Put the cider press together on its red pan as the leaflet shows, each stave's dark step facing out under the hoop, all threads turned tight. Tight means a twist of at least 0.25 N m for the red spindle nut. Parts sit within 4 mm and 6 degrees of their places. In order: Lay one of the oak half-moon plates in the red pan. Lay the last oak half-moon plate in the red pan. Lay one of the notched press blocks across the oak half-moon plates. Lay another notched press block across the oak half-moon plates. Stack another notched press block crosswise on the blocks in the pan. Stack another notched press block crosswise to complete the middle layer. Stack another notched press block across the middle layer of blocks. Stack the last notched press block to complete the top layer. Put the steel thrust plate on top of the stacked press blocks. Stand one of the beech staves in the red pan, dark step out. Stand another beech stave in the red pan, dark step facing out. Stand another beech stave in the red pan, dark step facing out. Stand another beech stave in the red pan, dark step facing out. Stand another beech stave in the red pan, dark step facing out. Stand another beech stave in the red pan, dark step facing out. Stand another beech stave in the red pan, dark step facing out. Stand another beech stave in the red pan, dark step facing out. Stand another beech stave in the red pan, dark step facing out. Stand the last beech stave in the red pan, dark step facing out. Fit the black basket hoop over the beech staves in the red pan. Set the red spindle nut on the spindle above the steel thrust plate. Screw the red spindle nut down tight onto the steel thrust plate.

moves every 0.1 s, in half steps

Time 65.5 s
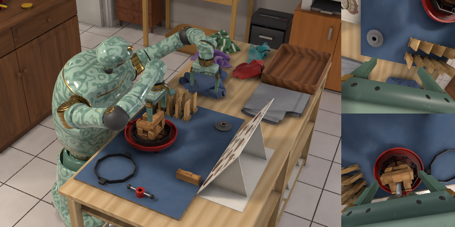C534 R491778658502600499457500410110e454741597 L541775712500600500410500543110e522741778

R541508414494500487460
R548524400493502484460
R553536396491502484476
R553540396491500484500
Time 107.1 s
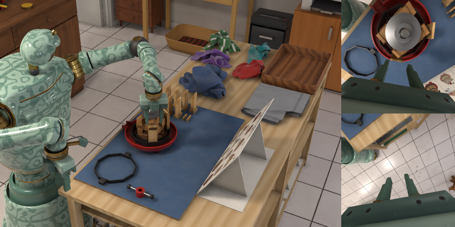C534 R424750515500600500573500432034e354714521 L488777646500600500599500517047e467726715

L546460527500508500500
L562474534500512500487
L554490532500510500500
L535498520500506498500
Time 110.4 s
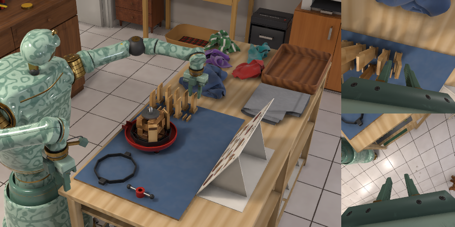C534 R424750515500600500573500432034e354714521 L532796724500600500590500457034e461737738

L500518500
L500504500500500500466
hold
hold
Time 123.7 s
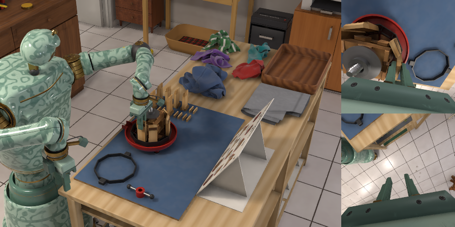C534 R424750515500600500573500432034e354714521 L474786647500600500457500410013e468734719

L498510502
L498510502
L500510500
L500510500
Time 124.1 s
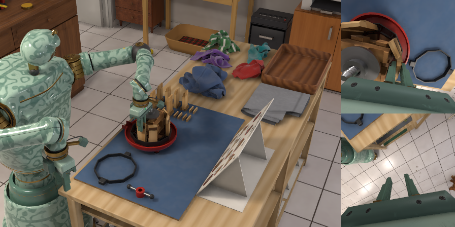C534 R424750515500600500573500432034e354714521 L474789647500600500457499410013e468736719

L498510500
L498510502
L500510500
L500506500
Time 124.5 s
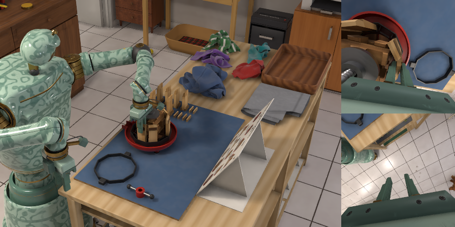C534 R424750515500600500573500432034e354714521 L474791647500600500457499410013e468737719

hold
hold
L500500500
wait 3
L500498500500500500500
hold
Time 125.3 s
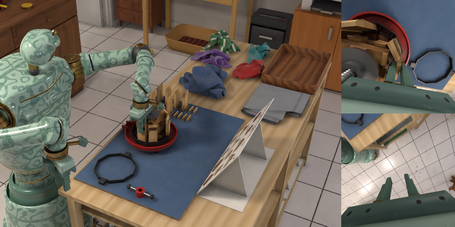C534 R424750515500600500573500432034e354714521 L474791647499600500457500410013e468737719

hold
hold
L498500502500500500510
L498500502500500500509
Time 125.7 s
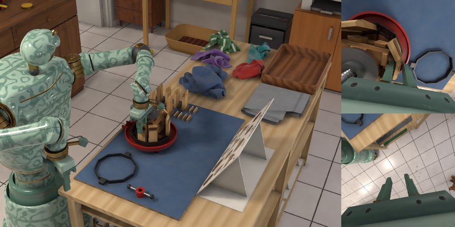C534 R424750515500600500573500432034e354714521 L474791647499600500457500410022e468737719

hold
hold
L500496500
L500486500
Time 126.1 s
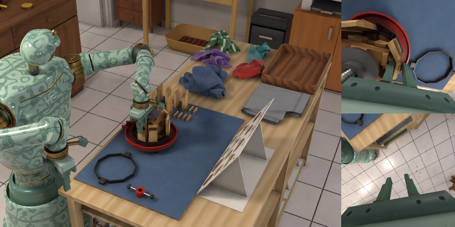C534 R424750515500600500573500432034e354714521 L474790647499600500457500410022e468737719

L498474500
L498462500
L500456500
L500462500
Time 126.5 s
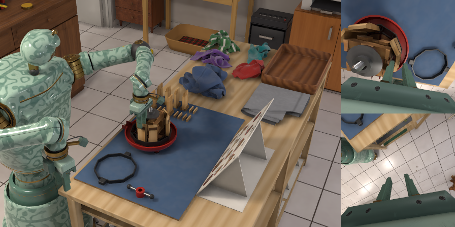C534 R424750515500600500573500432034e354714521 L474782647499600500457500410022e468733719

L500472502
L502462504500498500500
L505444510500494500500
L514432525500484500500
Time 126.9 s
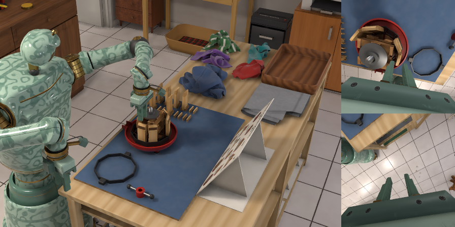C534 R424750515500600500573500432034e354714521 L475773648500600500460499408022e467728719

L525432546500474498500
L539450571500462498500
L550474590500450500512
L555498602502442500500
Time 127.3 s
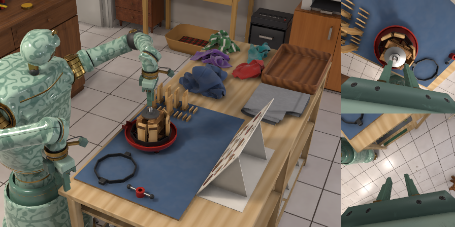C534 R424750515500600500573500432034e354714521 L484764664500600499490499400034e462725730

L557516604502440500500
L559524606502440500500
L559526608502440500500
L559526608502440500500
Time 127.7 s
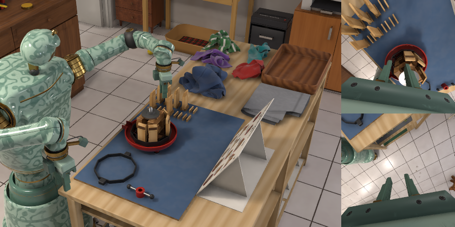C534 R424750515500600500573500432034e354714521 L497769687499600499534499406034e456730743

L559526606502440498500
L559528606502440498500
L559528606502440498500
L557530604502442498500
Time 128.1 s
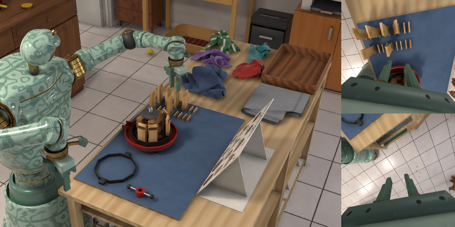C534 R424750515500600500573500432034e354714521 L509775709500600498571499430034e452734750

L555532600502444498500
L544534583502454498500
L534536564502464498500
L519530537502478498500
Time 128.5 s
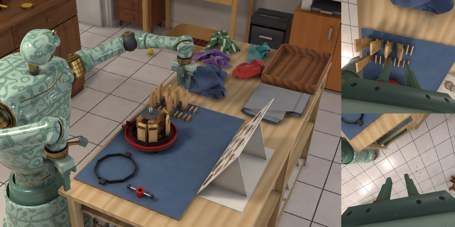C534 R424750515500600500573500432034e354714521 L518782725500600498590500455034e451738751

L509522517
L502520504
L500522500
L500514500
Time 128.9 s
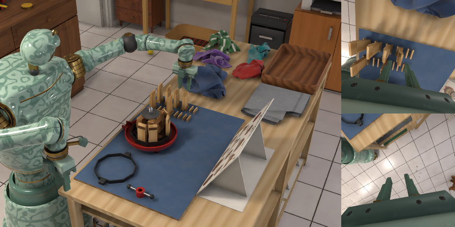C534 R424750515500600500573500432034e354714521 L519786726500600499590499457034e451739752

hold
hold
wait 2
L500512500500498500500
L502526498
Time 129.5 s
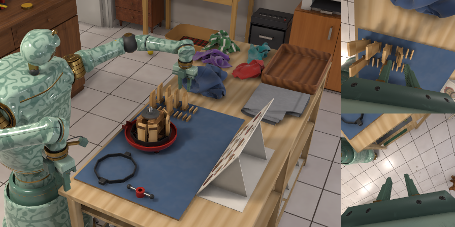C534 R424750515500600500573500432034e354714521 L519788726500600499590499457034e451740752

L500538498
L500542498
L498538500
L498530502
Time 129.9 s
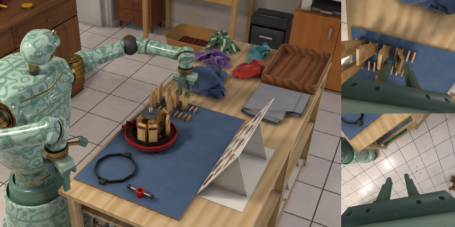C534 R424750515500600500573500432034e354714521 L519796726500600499591500458034e452743752

L498516502
L500506500500500500466
hold
hold
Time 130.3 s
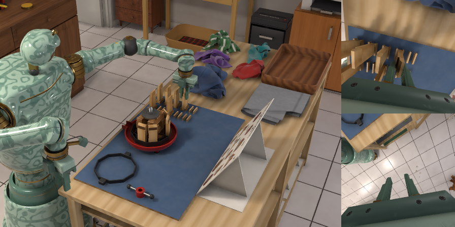C534 R424750515500600500573500432034e354714521 L519799726500600499591500458013e452744752

hold
L498496502
L498482500
L500470500
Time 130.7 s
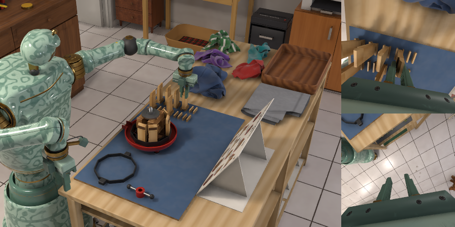C534 R424750515500600500573500432034e354714521 L519796726500600499591499458013e452743752

L500472500
L500478498500502500500
L499474486500516500500e504484494
L500468470500534500500
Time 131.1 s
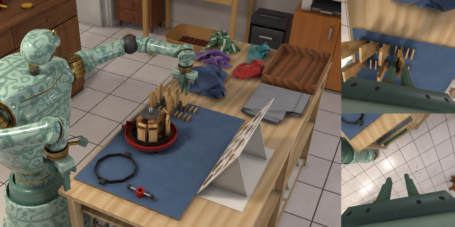C534 R424750515500600500573500432034e354714521 L519791724500600499587499450013e452741751

L499466450500556500500
L500472440500572502500
L500480444500566502500
L499486454498552502500
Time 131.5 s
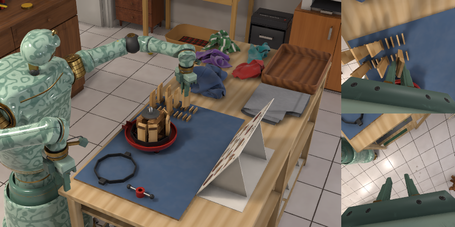C534 R424750515500600500573500432034e354714521 L520786712499600499555500417013e456737746

L498492470498534500500
L499494482500522500500
L500494478500528500500
L501492464500544500500
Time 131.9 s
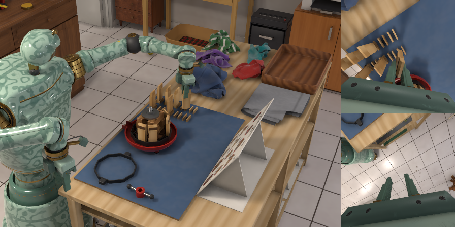C534 R424750515500600500573500432034e354714521 L520785706499600499534500406013e457736743

L500488444500564500500
L499482430500582500500
L497480422500594502500
L498480420500596502500
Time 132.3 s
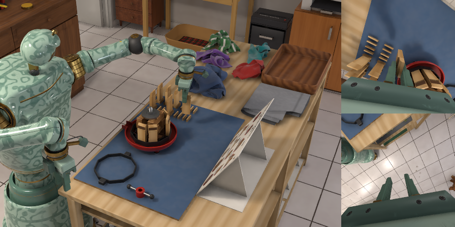C534 R424750515500600500573500432034e354714521 L519781691499600500472500404013e462733735

L496482418498596500500
L494482419498598500500
L492480419500598500500
L489480421500598502500
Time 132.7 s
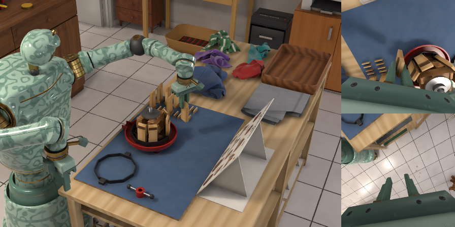C534 R424750515500600500573500432034e354714521 L518777673500600501416501446013e465729724

L485482423500596502500
L483482425498594500500
L480484436498582500500
L479486452498564500500
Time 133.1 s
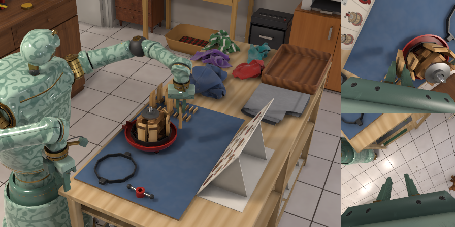C534 R424750515500600500573500432034e354714521 L514774659501600501400501508013e467725714

L484490469500542500500
L487494481500526502500
L487496485500526502500
L481496481498534500500
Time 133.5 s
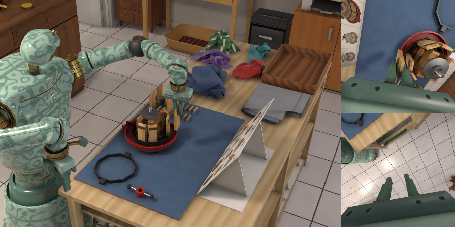C534 R424750515500600500573500432034e354714521 L511773654501600500405500532013e467724711

L468502474498546500500
L454512473500556500500
L447530486500550502500
L450544503498538502500
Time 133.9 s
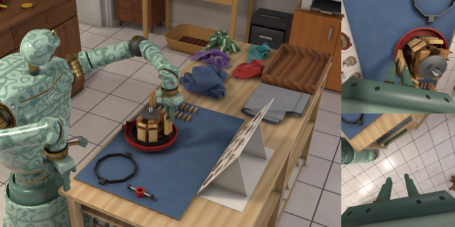C534 R424750515500600500573500432034e354714521 L502778650501600500423501564013e467724713

L463540513498520502500
L477528514500508502500
L487514507
hold
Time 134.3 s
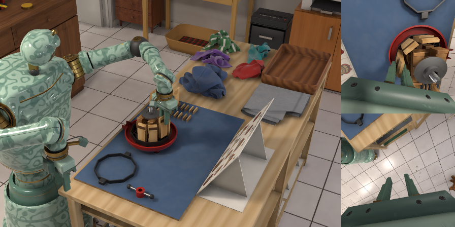C534 R424750515500600500573500432034e354714521 L498783652500600499428501569013e467727717

hold
L500498502
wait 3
L498500502
L498504504
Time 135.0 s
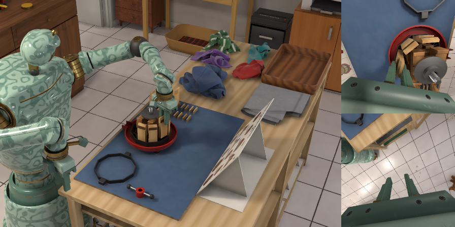C534 R424750515500600500573500432034e354714521 L498783652500600499427501569013e467727718

L498510504
L498510502
L500510500
L500510500
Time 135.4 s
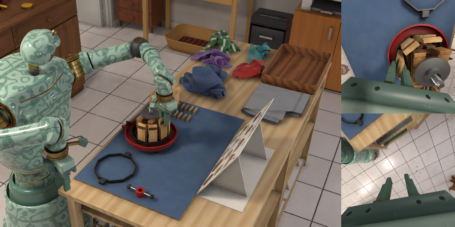C534 R424750515500600500573500432034e354714521 L498785652500600499427501569013e467729718

L498510502
L498510502
L498510500
L498512500
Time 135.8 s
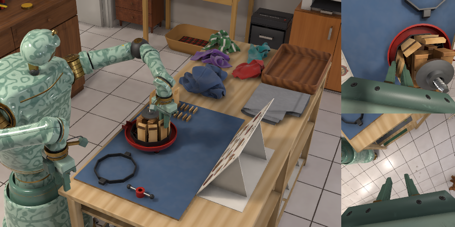C534 R424750515500600500573500432034e354714521 L498788652501600499427501569013e467730718

L498512502
L500510502
L498510502
L498508502
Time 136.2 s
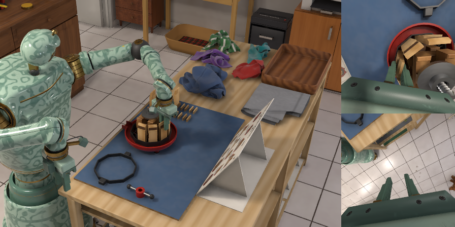C534 R424750515500600500573500432034e354714521 L498791652501600499427501569013e468731718

hold
hold
L498500500500500500510
L498500500500500500507
hold
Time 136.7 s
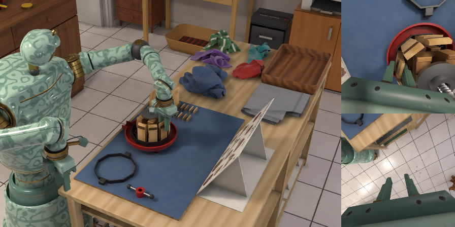C534 R424750515500600500573500432034e354714521 L498791652501600499427501569020e468732719

L500484502
L500466502
L500456500
L498454500
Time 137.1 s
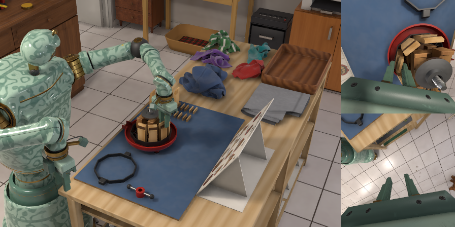C534 R424750515500600500573500432034e354714521 L498786652501600499427501569020e467729718

L500462500
L500470502500498500500
L507464513500490500500
L518454523500478500500
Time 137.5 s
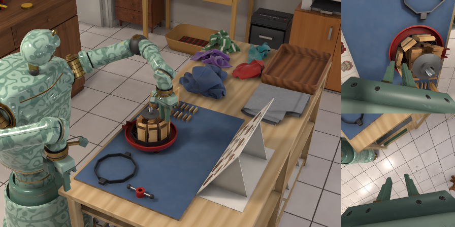C534 R424750515500600500573500432034e354714521 L498778653501600499425501566020e466725719

L528462536502468500500
L533480544502464500540
L528492536500470500500
L518498525500478500500
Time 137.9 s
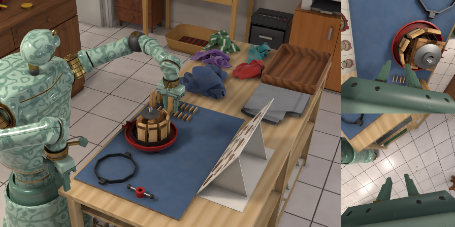C534 R424750515500600500573500432034e354714521 L505772661500600499412501547053e465723722

L516502531500472498500
L519504549500458498500
L517508577500436500500
L509510599502418500500
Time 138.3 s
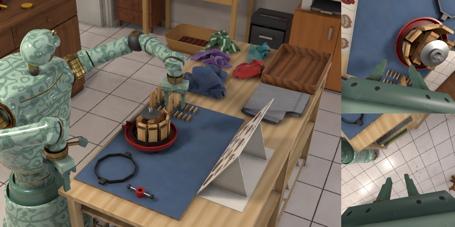C534 R424750515500600500573500432034e354714521 L508773669501600499403501524060e463725728

L497510602502416500500
L488508591500422500500
L487506567500442500500
L491504543502464500500
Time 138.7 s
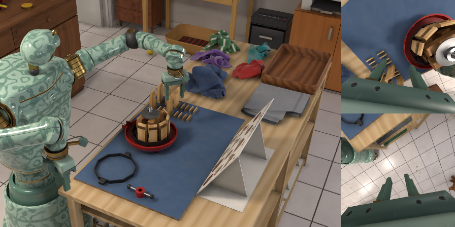C534 R424750515500600500573500432034e354714521 L507776691500600499408500462060e457729742

L492502532502474500500
L490502531500474500500
L484506553500458500500
L481512577500438500500
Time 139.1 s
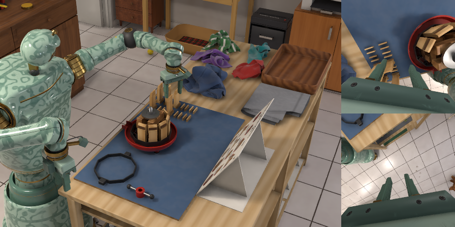C534 R424750515500600500573500432034e354714521 L505777699500600500420500440060e453732748

L478520585500430500500
L478524579502434500500
L482526555502454500500
L492522526500478500500
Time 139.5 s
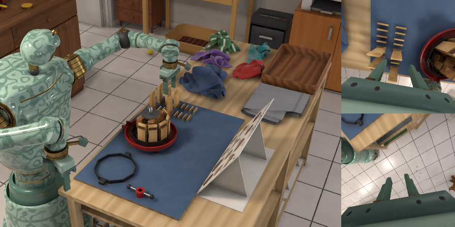C534 R424750515500600500573500432034e354714521 L501782715500600499454499411060e444738759

L497522508
L498522502
L498516502
hold
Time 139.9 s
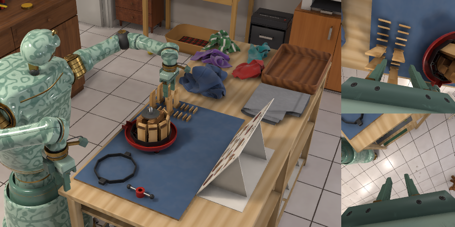C534 R424750515500600500573500432034e354714521 L501787716500600499457499410060e443740760

hold
hold
hold
L502510498
L502524498500498498500
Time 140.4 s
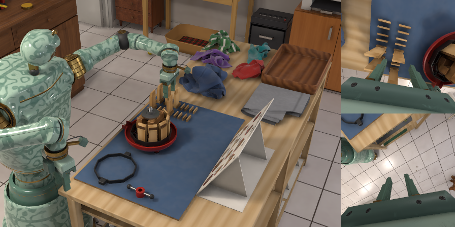C534 R424750515500600500573500432034e354714521 L501788716500600499457499410060e444740760

L502538498
L500542500
L498538500
L498530500500500500460
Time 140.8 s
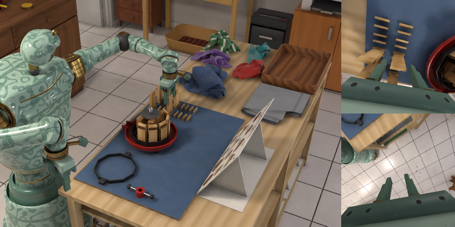C534 R424750515500600500573500432034e354714521 L502797716500600500458500409060e444742760

L498516500500500500460
L498504502500500500460
L498502502500500500490
L498498502500500500490
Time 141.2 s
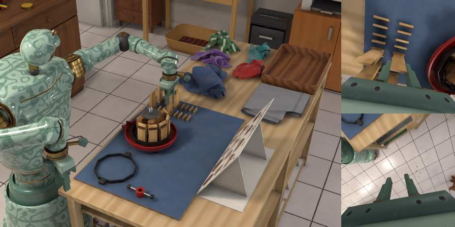C534 R424750515500600500573500432034e354714521 L501798716500600500458500409036e444742760

L498486500500500500490
L500472500
L500470500
L498474498500502500500e502486500
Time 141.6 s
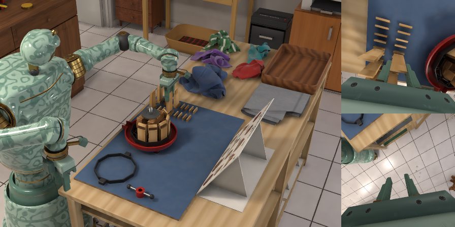C534 R424750515500600500573500432034e354714521 L501793716500600499458500409036e443741760

L491468487500512500500
L478458472500524500500
L458454445500548500500
L441454422500570502500
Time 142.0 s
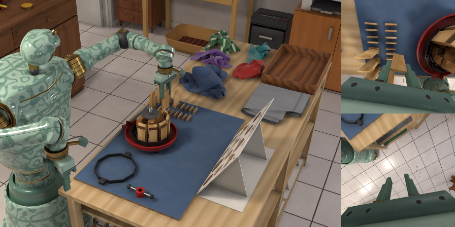C534 R424750515500600500573500432034e354714521 L495785707501600500435500424036e444738759

L432456409500580502500
L430460407500582502500
L437474419500572502500
L450490436498558502500
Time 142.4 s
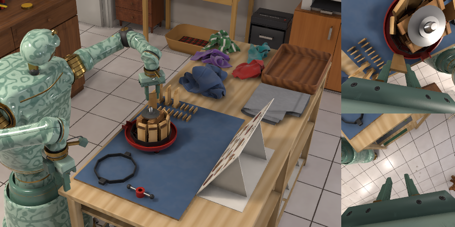C534 R424750515500600500573500432034e354714521 L481778689501600501405501470036e449733754

L469506462498536502500
L483516481498516502500
L494522494e498502500
L498520500500502500500
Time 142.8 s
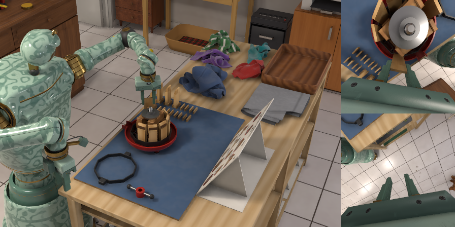C534 R424750515500600500573500432034e354714521 L478782685500600500402500481036e450733752

L498512500
hold
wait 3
L500500500
L500502496
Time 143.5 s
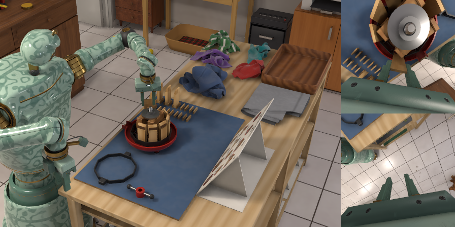C534 R424750515500600500573500432034e354714521 L478783685500600500402500482036e450733752

L501504492
L501506490
L501506492498498500500
L500508496
